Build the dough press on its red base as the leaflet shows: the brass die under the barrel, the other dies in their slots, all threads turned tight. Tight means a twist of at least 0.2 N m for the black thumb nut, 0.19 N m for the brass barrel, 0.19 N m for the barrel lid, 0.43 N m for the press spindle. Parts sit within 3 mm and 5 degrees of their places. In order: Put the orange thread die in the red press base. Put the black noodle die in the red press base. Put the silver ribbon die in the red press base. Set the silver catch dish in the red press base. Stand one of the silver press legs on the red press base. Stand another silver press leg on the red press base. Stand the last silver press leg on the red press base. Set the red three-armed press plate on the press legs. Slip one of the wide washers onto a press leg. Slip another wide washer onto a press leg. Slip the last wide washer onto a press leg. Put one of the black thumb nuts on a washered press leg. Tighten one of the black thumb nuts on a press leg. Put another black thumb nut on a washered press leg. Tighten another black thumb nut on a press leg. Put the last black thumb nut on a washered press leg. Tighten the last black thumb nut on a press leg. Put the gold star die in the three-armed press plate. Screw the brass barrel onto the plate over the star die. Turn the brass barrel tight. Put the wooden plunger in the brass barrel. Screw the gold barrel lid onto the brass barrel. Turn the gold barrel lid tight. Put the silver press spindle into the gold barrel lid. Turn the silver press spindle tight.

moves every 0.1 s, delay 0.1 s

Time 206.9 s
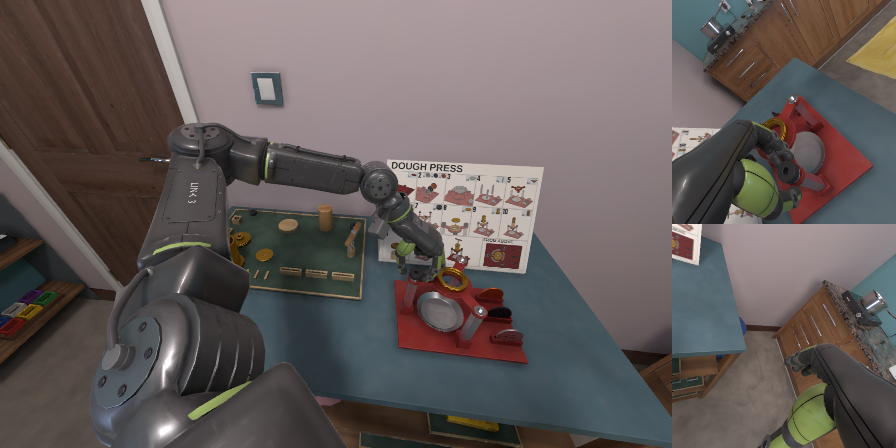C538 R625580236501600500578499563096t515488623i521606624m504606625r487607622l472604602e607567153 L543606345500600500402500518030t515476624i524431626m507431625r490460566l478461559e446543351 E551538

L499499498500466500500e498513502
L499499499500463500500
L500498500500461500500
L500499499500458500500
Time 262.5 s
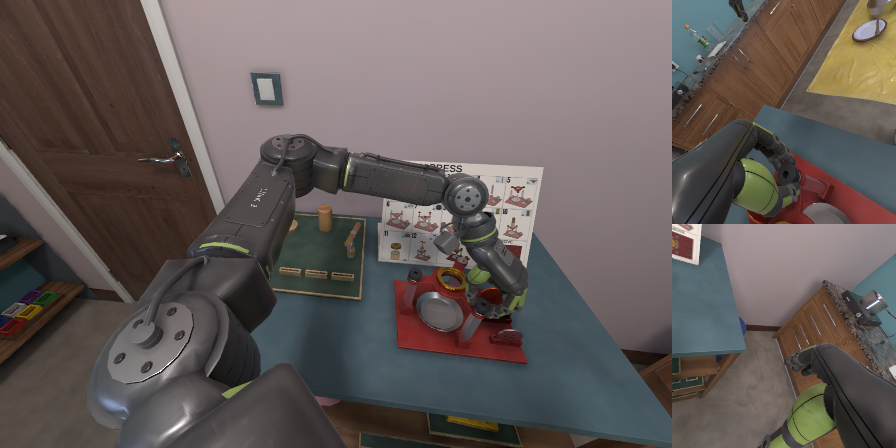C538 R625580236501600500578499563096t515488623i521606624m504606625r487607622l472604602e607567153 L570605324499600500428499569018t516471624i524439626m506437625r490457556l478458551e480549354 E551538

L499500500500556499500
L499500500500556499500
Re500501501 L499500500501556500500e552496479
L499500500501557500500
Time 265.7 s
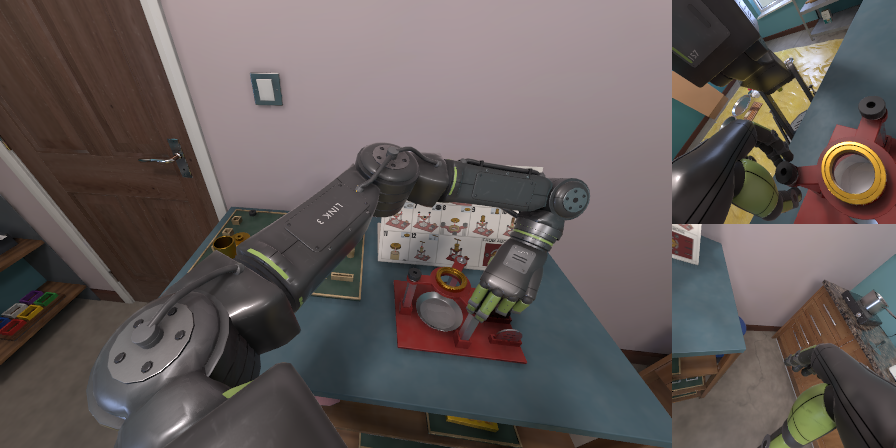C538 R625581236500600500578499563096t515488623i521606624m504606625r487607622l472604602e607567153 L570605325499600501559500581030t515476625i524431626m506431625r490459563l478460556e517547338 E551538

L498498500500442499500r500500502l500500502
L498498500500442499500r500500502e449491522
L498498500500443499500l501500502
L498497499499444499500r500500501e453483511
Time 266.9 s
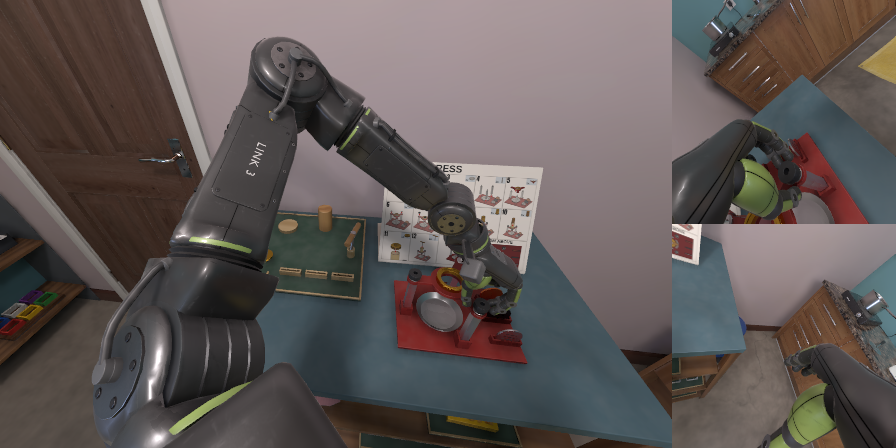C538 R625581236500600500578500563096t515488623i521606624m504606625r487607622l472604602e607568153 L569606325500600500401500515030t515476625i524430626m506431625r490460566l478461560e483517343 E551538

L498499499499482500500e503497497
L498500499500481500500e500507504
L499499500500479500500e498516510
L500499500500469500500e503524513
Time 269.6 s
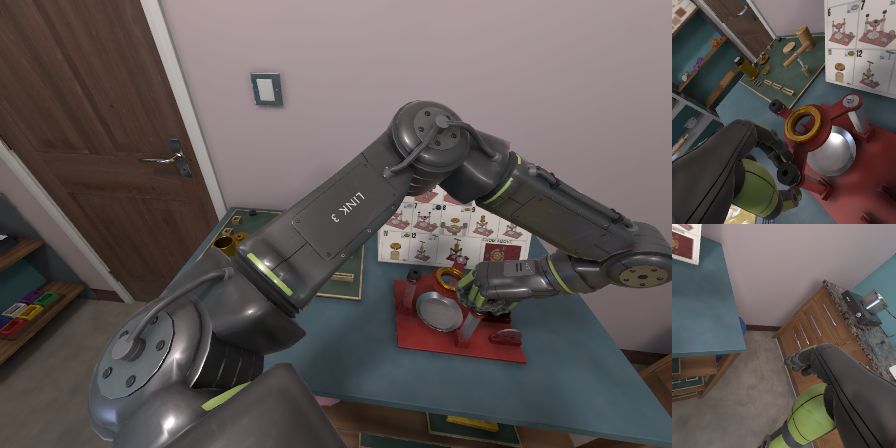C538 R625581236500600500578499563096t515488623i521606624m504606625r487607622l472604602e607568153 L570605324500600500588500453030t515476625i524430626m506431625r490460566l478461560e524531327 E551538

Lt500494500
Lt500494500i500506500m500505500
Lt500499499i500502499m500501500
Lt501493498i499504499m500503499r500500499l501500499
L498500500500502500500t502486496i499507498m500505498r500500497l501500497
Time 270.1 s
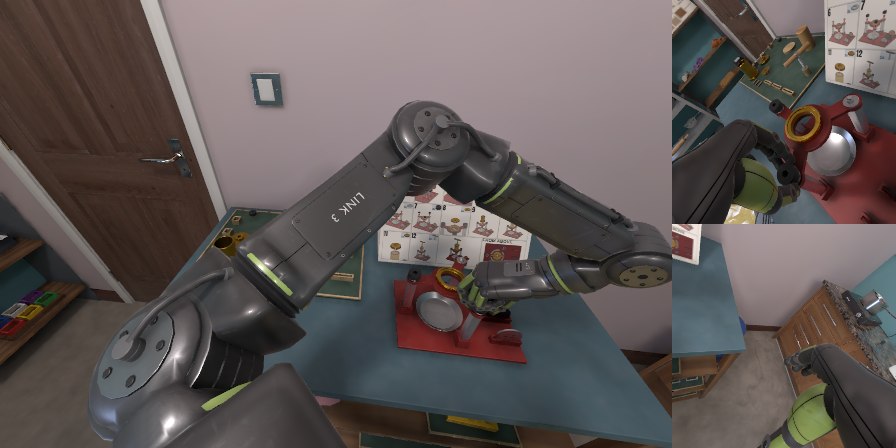C538 R625581236500600500578499563096t515488623i521606624m504606625r487607622l472604602e607568153 L570605324500600500588501453021t515471625i524436626m506435626r490460566l478461560e524531327 E551538

L498499500500511500500t502481494i498509497m499508497
L498499500499523500500r500500497l501500497
L498499500499538499500i499510497r500500497l501500497e489486504
L498499500500549499500
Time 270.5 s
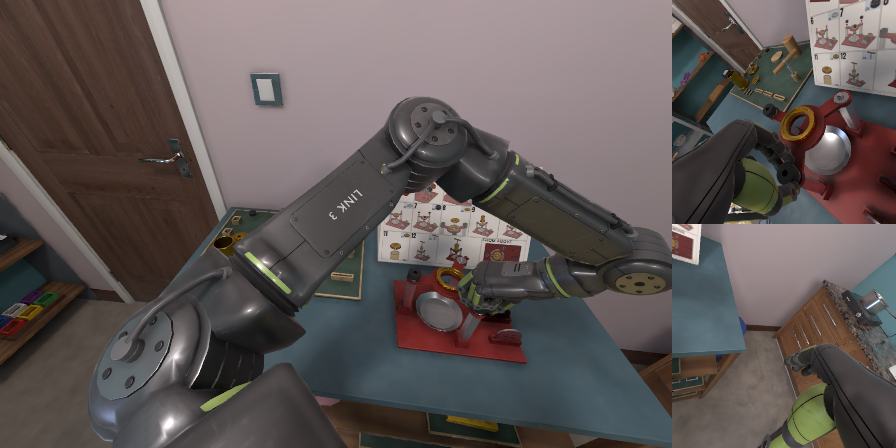C538 R625581236500600500578500563096t515488623i521606624m504606625r487607622l472604602e607568153 L570605324499600500578500438018t516469624i523436625m506436625r490460563l479461557e523529327 E551538

L497499500500553500500t500484495r500500497l500500498e477494518
L498498500500554500500r500500497l500500498
L498499501500554499500
L498499501500554499500i498508498r500499498l500499498
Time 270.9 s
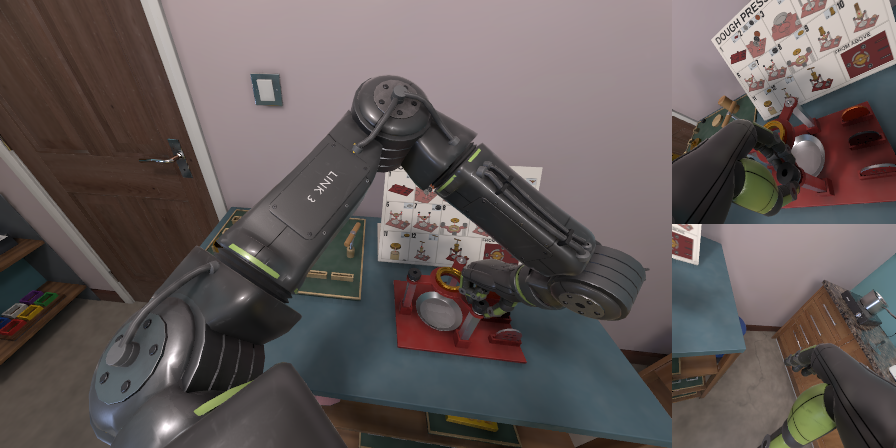C538 R625581236500600500578499563096t515488623i521606624m504606625r487607622l472604602e607568153 L569605324499600500512500401017t516469624i525437625m505436625r490460559l479461554e513525334 E551538

L498498500500554500500e457499523
L498499500500554500500
L498499501500553499500t499484495i498509497m501507497r499499499l500499499e453506520
L498499502499551499500
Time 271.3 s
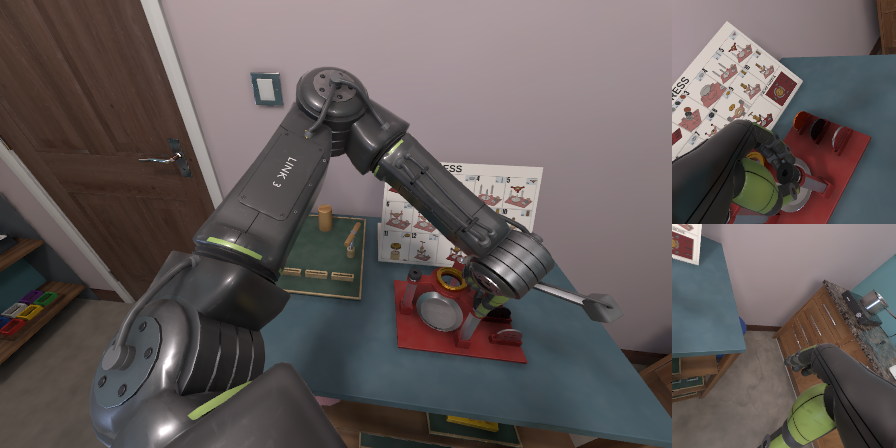C538 R625581236500600500578499563096t515488623i521606624m504606625r487607622l472604602e607568153 L569605324499600500435500424017t516469624i524437625m505436625r490459558l479460552e495525344 E551538

L498499502499544500500
L498499502499535500500r500499499l500499499
L498499501499531500500e487500502
L499499502499530500500e492505503
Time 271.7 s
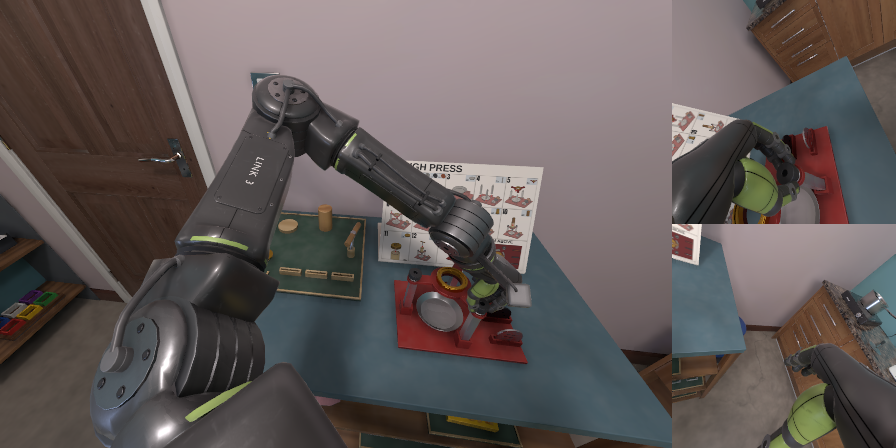C538 R625580236501600500578499563096t515488623i521606624m504606625r487607622l472604602e607568153 L569605324499600500402499482018t515469624i524437625m506436625r490459557l478459551e481528349 E551538

L500499502500529499500e491521509
L500499502500528499500e492534512
L499499502499528500500e495539511
L499499502499531501500e502539508
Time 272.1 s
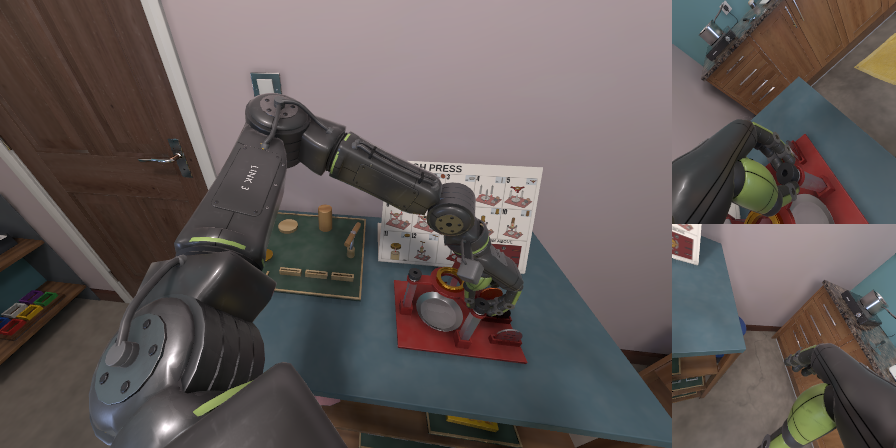C538 R625581236501600500578499563096t515488623i521606624m504606625r487607622l472604602e607568153 L569606324500600501404500527018t515469624i524437625m506436625r490458556l478458551e477535352 E551538

L499499502500537500500
L499499501500542500500
L500499501500547501500
L500499501499552501500e543513491
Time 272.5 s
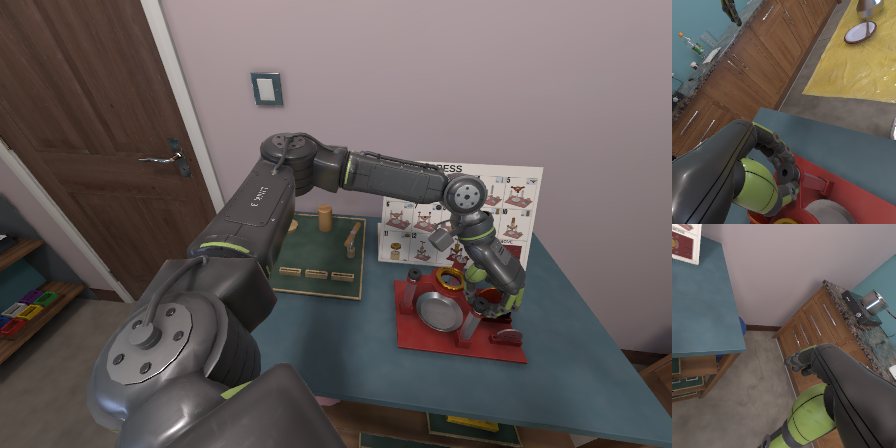C538 R625581236501600500578499563096t515488623i521606624m504606625r487607622l472604602e607568153 L569605325500600501432499573018t515469624i524437625m506436625r490458556l478458551e481549354 E551538

Re500500500 L500500500499555500500
L500500500500555500500e552504481
L500499499501555501500
L500499499501555501500
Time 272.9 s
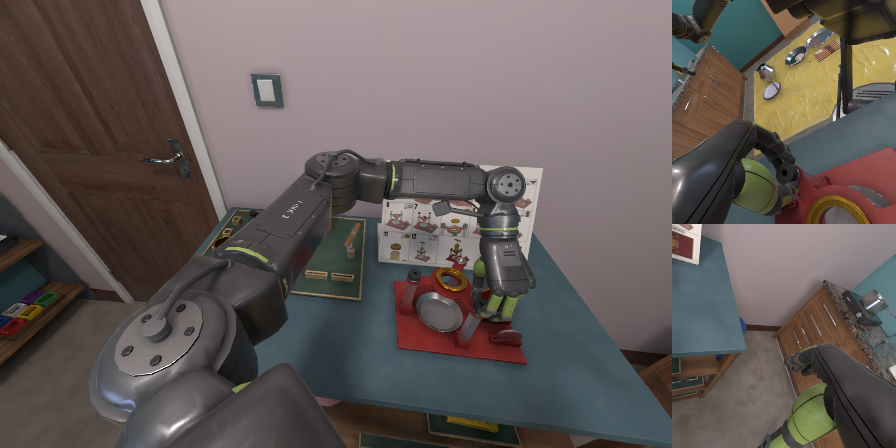C538 R625582236500600500578500563096t515488623i521606624m504606625r487607622l472604602e607568152 L570606325501600500506500600017t515469624i524437625m506436625r490458556l478458551e501555349 E551538

L499499499501555501500e543494472
L499499499501555501500e536484472
L499499499501554501500e529480474
L499499500501553501500e520482479
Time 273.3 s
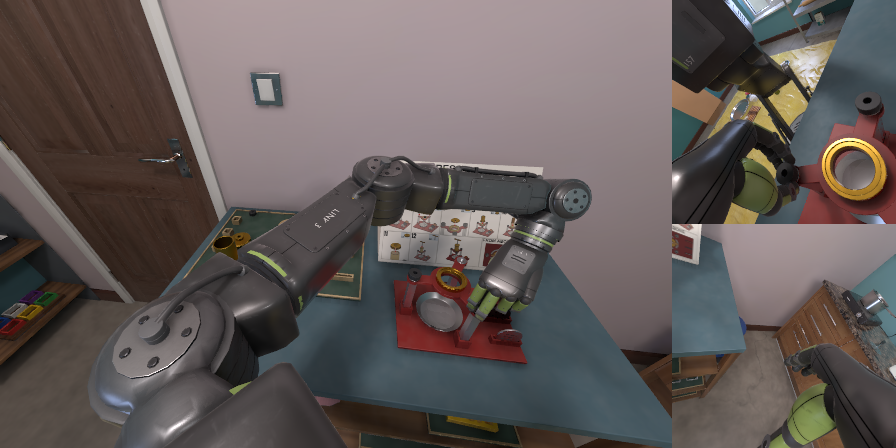C538 R625581236500600500578500563096t515488623i521606624m504606625r487607622l472604602e607568153 L570605325501600499578500563017t515469624i524437625m506436625r490458556l478458551e518551338 E551538

L499499500501546501500e512485485
L498499500501535500500
L498499500501519500500
L499499500500506500500
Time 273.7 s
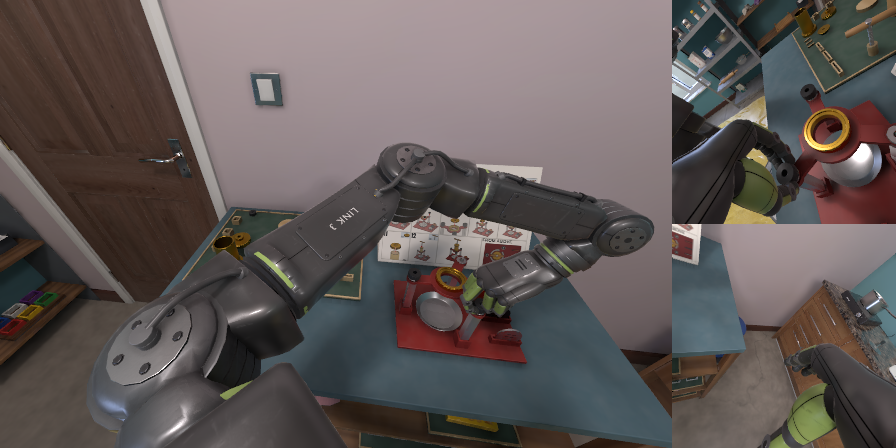C538 R625581236500600500578499563096t515488623i521606624m504606625r487607622l472604602e607568153 L570606325500600500600500500017t515469624i524437625m506436625r490458556l478458551e524545332 E551538

L499499500500501500500
hold
Lt500488496i498506498m500506498r500499500
Lt500496499i499502499m500502499
Lt500501500i500499500m500499500r500501500
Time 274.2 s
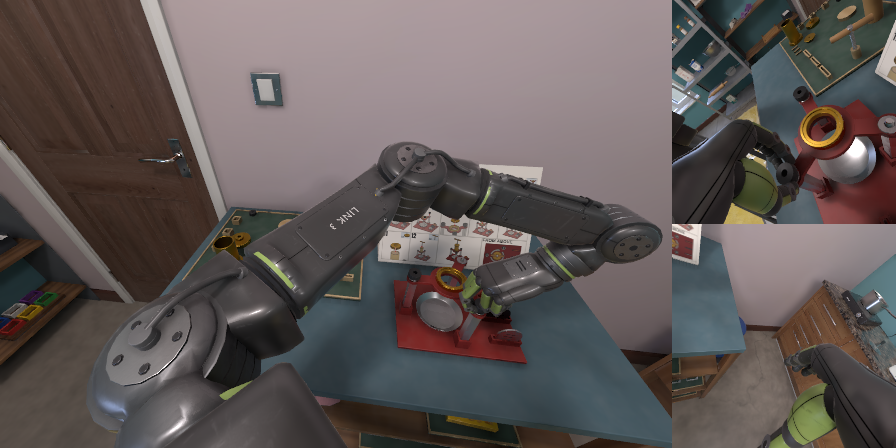C538 R625581236500600500578499563096t515488623i521606624m504606625r487607622l472604602e607568153 L570606325500600500600500494019t515470624i524436625m506435625r490457556l478458551e524544332 E551538

Lt500503500i500497500m500497500r500501500
L498499500500498500500t500504500i500496500m500495500
L498499501500488500500
L498499501500475500500t500503500i500498500m500499500r500500501l500500501e500503501
L498499501500459500500i500498500r500500503l501503503
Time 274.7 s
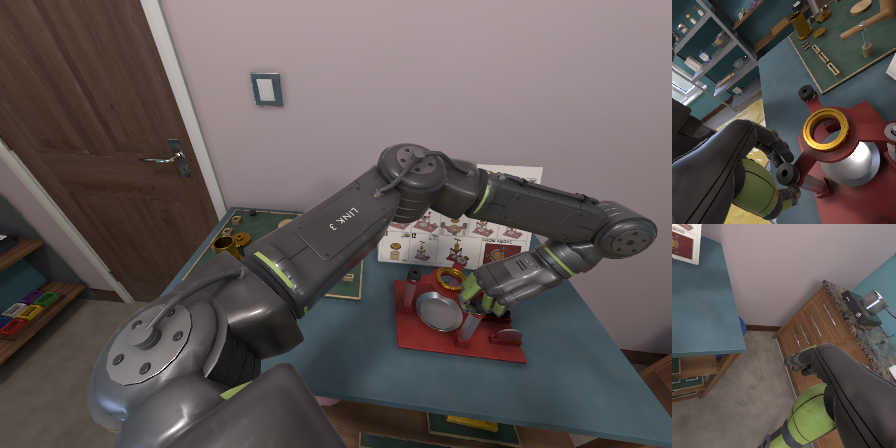C538 R625581236500600500578499563096t515488623i521606624m504606625r487607622l472604602e607568153 L570606325500600500600500508027t515474624i524432625m506430625r490458556l478458551e524545332 E551538

L498499501500447500500r500501503l501502505
L498500501500443500500r500501507l500501503e478506519
L498499501500442499500m500499500r500501505l500500505
L498498501500442499500r500500504e460499527
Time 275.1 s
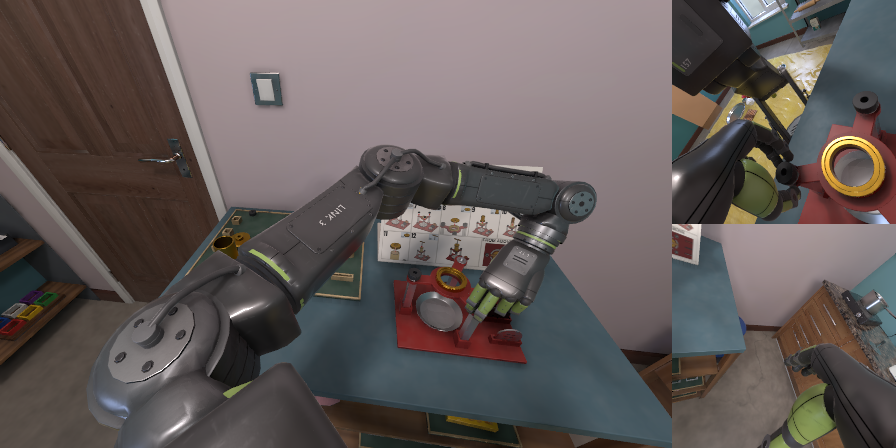C538 R625581236500600500578500563096t515488623i521606624m504606625r487607622l472604602e607568153 L570606325500600501565500576029t514475624i524431625m506431625r490460562l478460555e518547337 E551538

L497499500500442499500r500500502l501500504
L497499500500442499500r500500502e449493524
L498498500499442499500
L498498500499442499500e452484513
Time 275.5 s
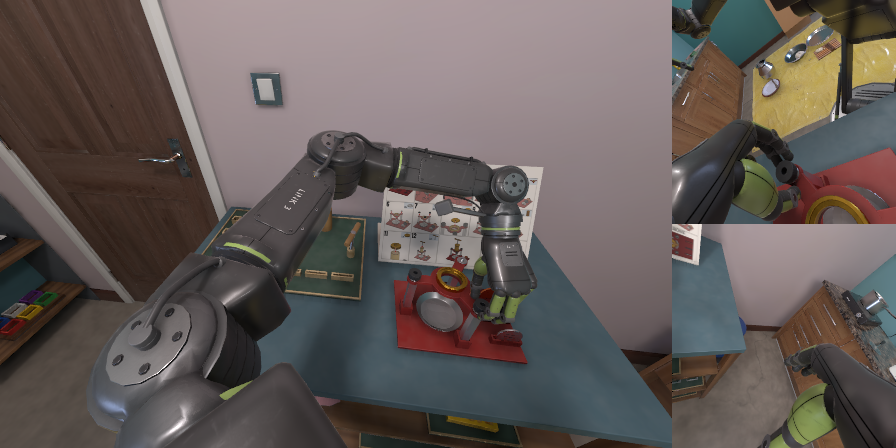C538 R625580236500600500578499563096t515488623i521606624m504606625r487607622l472604602e607568153 L570606325499600501482499598029t514475624i524431625m506430625r490460565l479461559e499546348 E551538

L498498499500445499500
L498498499500453498500
L498498498500462498500e482472496
L499498498500467499500
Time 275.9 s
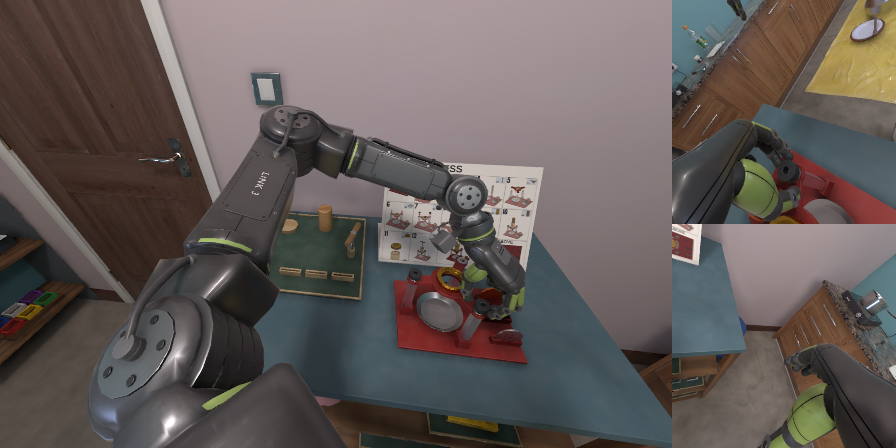C538 R625580236501600500578499563096t515488623i521606624m504606625r487607622l472604602e607568153 L570606325500600500419500558030t514475624i524430625m506430625r490460566l479461560e482538352 E551538

L499499498500470500500e505457483
L499499499500476500500
L499498499500480500500e514463478
L498499499500481500500e512474482
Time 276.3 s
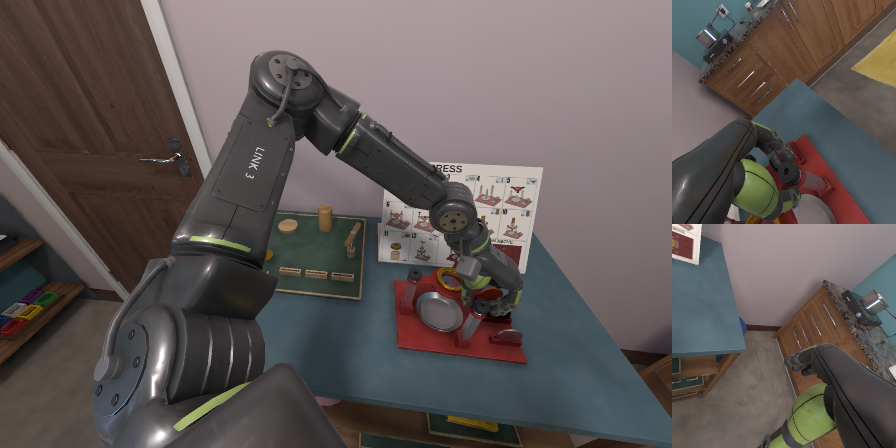C538 R625581236500600500578500563096t515488623i521606624m504606625r487607622l472604602e607568153 L570606325500600500402500521030t514475624i524430625m506430625r490460566l479461560e482520346 E551538

L498499499500482500500e507487490
L498499500500482500500e502499499
L499499500500480500500e499510507
L499500499500470500500e499524515
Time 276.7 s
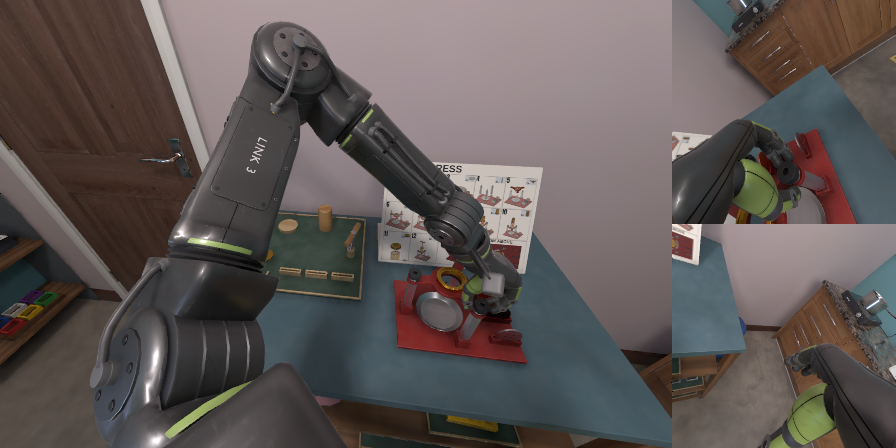C538 R625581236500600500578499563096t515488623i521606624m504606625r487607622l472604602e607568153 L569606325499600500400500493030t514475624i524430625m506430625r490460566l479461560e485514341 E551538

L499499500500460500500e509524511
L500498501500453499500
L501499499500447500500
L501499498500443500500e548504483
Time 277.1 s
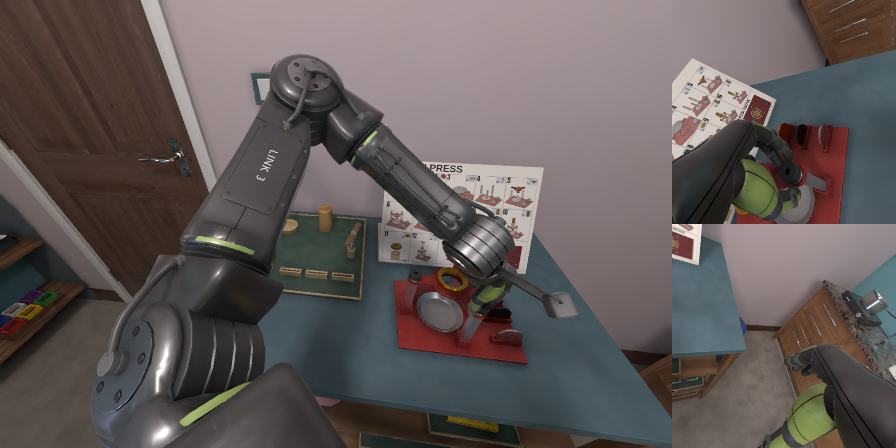C538 R625581236501600500578499563096t515488623i521606624m504606625r487607622l472604602e607568153 L570606325500600500423500436030t514475624i524430625m506430625r490460566l479461560e490521344 E551538

L500500498500442500500
L499500499500441501500
L499500500500441501500e543508475
L499500500500441501500
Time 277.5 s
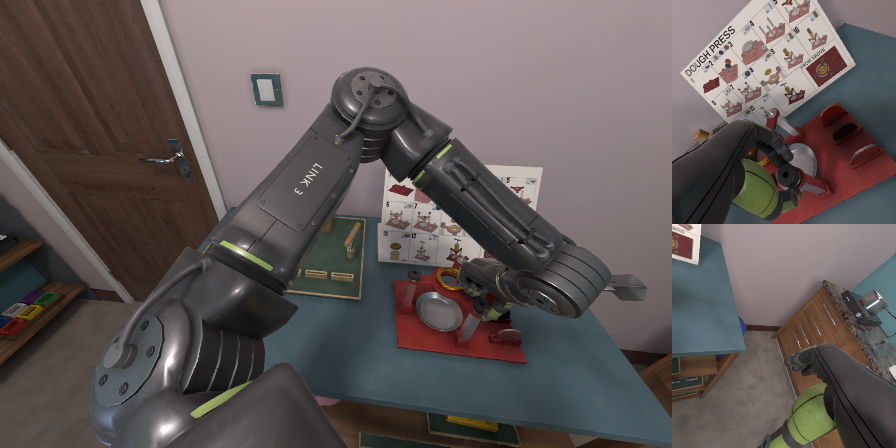C538 R625581236501600500578499563096t515488623i521606624m504606625r487607622l472604602e607568153 L570605325501600500501500400030t514475624i524430625m506430625r490460566l479461560e509524337 E551538

L499499500500442501500
L498500499500447501500e524513484
L498500500500455500500
L499499500500469500500
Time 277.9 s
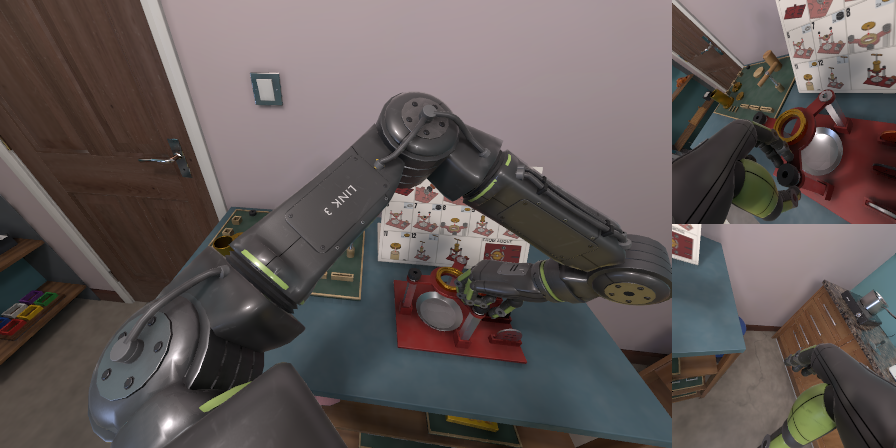C538 R625581236501600500578499563096t515488623i521606624m504606625r487607622l472604602e607568153 L570605324500600501575501434030t514475624i524430625m506430625r490460566l479461560e522529329 E551538

L499499500499486500500
hold
hold
Lt501495500i500504500m500504500
hold
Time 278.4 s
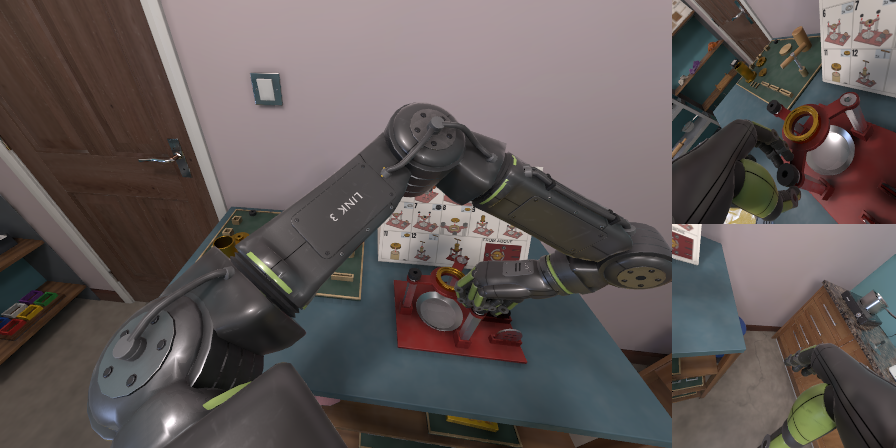C538 R625580236501600500578499563096t515488623i521606624m504606625r487607622l472604602e607568153 L570605324500600500587500450030t514475624i524430625m506430625r490460566l479461560e524532328 E551538

Li500504500m500504500
Lt500501500i500505500m500504500
Lm500504500
L498499500500502500500t500499500i499500500m500499500e502497497
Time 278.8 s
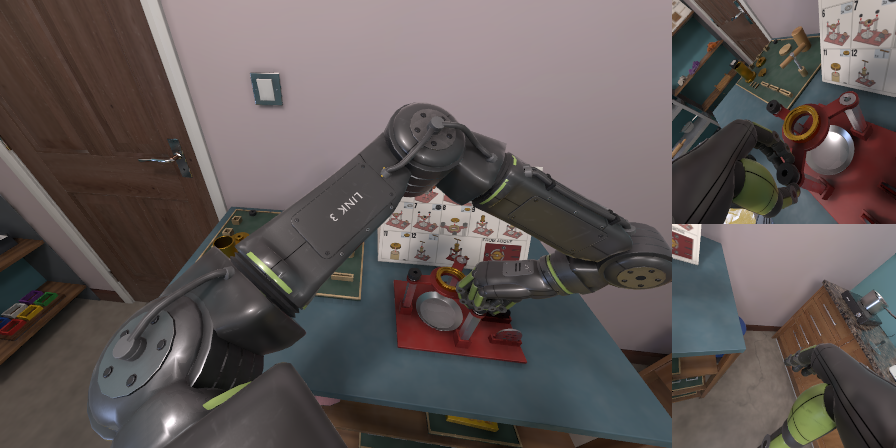C538 R625580236500600500578499563096t515488623i521606624m504606625r487607622l472604602e607568153 L570605324500600500587500450022t515472624i524435625m506435625r490460566l479461560e524532328 E551538

L499499500500511500500t501490498i499501499m500501499r500500499l500500499
L499499500500524500500t502484496i499503499m500503498r500500497l500500497
L498499500500538499500t502482495i499507498m500507497
L497499500500549499500t501485495r500500497l501500497e482484509
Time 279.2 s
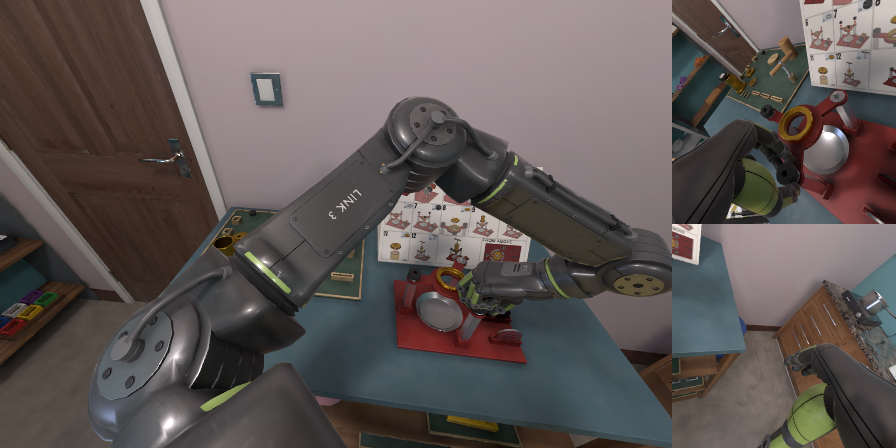C538 R625581236500600500578499563096t515488623i521606624m504606625r487607622l472604602e607568153 L570606324499600500576500435020t516470624i524435625m506435625r490460564l479460558e523529328 E551538

L497499501500553500500t500485495i499509497m500508497r500500497l501499498
L497499501500554500500l501499498e472486515
L498499500500554500500m500507498r500500497l500500498
L498499500500554499500i499508498l500500498
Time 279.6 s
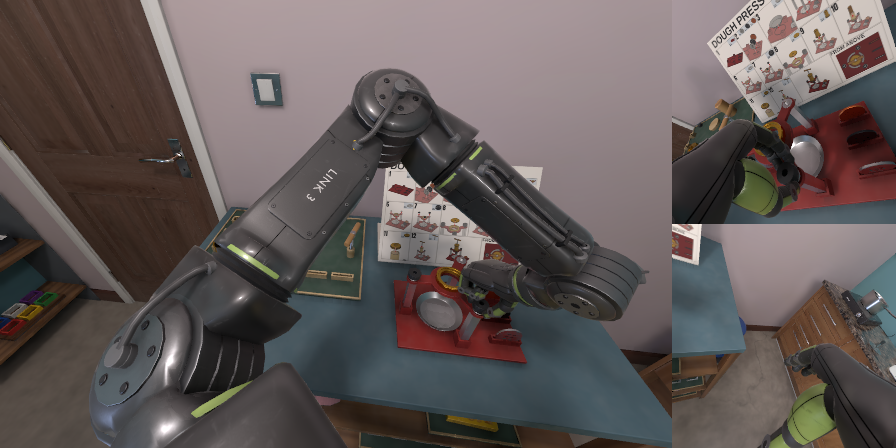C538 R625581236500600500578499563096t515488623i521606624m504606625r487607622l472604602e607568153 L570606325500600500508500400019t516470624i524436625m506436624r490460561l479460555e513523333 E551538

L498499501500554499500r500499497l500500498e457499524
L498499500500554500500e453509526
L498499500499553500500l500499498
L498499502499551499500t499485496r499499499
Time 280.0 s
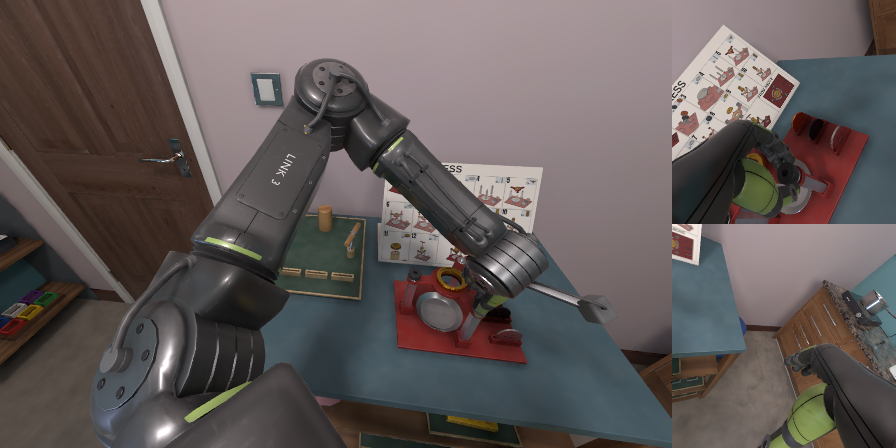C538 R625581236500600500578499563096t515488623i521606624m504606625r487607622l472604602e607568153 L569606324499600500432500427019t516470624i524436625m507436625r491459558l479460553e495523343 E551538

L498499502500543499500
L498499502500534500500
L499499501499530500500r500499499l500499499
L499499502499528500500
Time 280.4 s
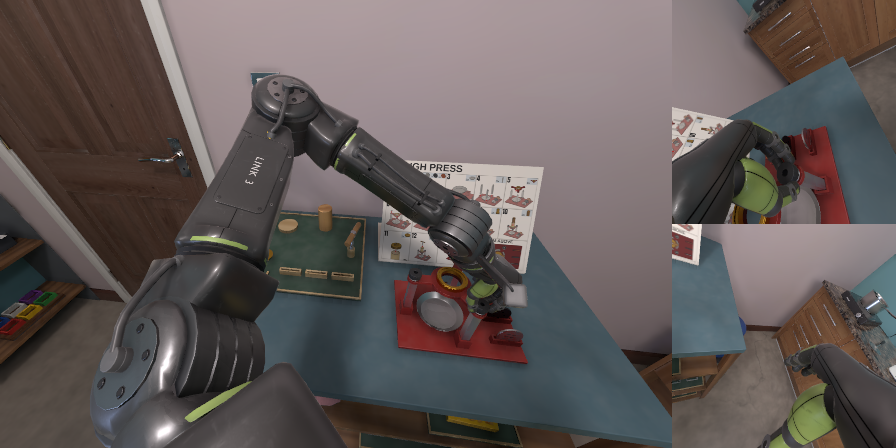C538 R625580236501600500578499563096t515488623i521606624m504606625r487607622l472604602e607568153 L569605324499600501401499485019t515470624i524436625m507436625r490458557l478459551e481527349 E551538

L500499502499528500500e491520509
L500499502499528500500e493534512
L499499502499528499500t500486496i499507498m499506498r500499500e495540511
L499499502500531499500t500484495i499508498m499507497e502541508
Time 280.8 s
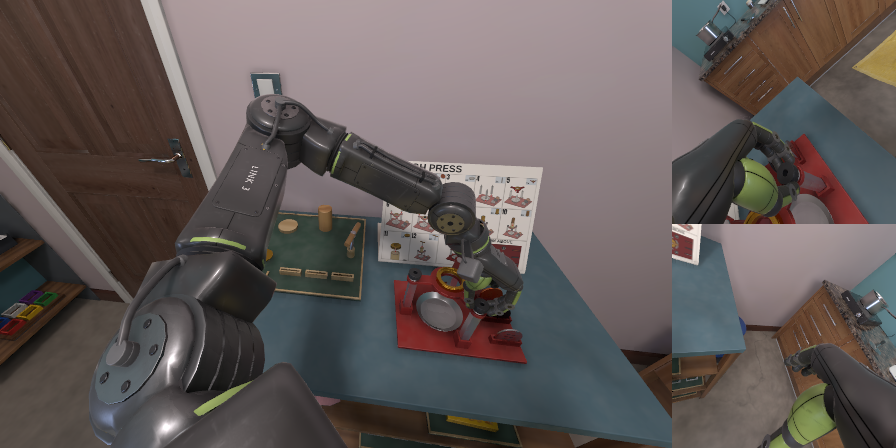C538 R625581236500600500578499563096t515488623i521606624m504606625r487607622l472604602e607568153 L569606325499600500404499528019t515470624i524436625m507436625r490458556l478458551e477536352 E551538

L499499501500538500500e511544505
L499499501500543500500
L500500501500548500500t500485495
L500500500500552500500
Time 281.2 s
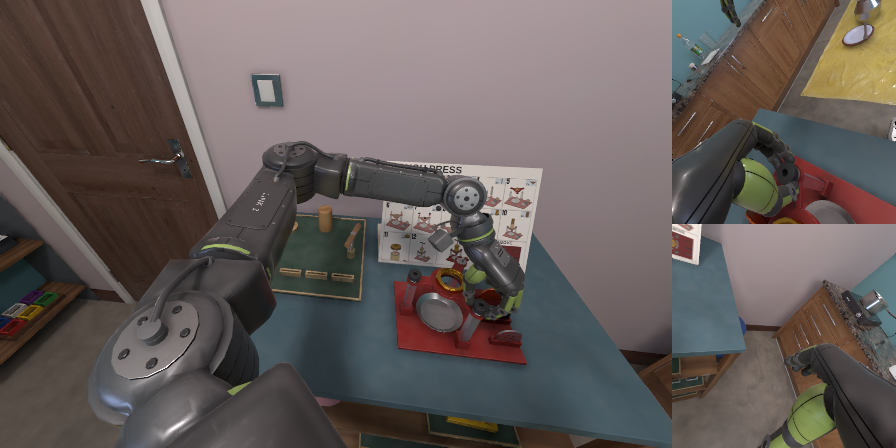C538 R625581236501600500578499563096t515488623i521606624m504606625r487607622l472604602e607568152 L569607325500600500433500574018t515470624i524436625m506436625r490457556l478458551e482553354 E551538

L500500500500554500500
L500500500501555500500e553501481
L500500499501555500500e551494476
L499499499501555500500
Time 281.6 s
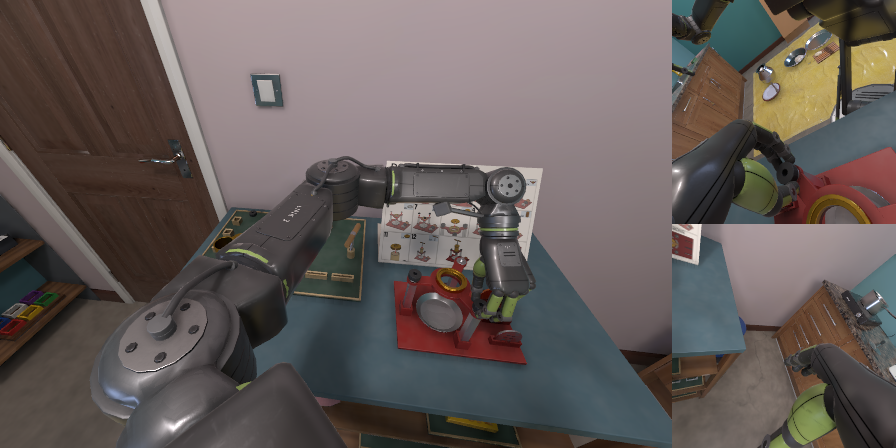C538 R625581236501600500578499563096t515488623i521606624m504606625r487607622l472604602e607568152 L570606325501600499506501600018t515470624i524436625m506436625r490457556l478458551e501557348 E551538

L499500500502555500500e544488472
Re501502501 L499500500502556501500e538478471
L499499500502555500500e529479475
L499499500502554500500e520480480
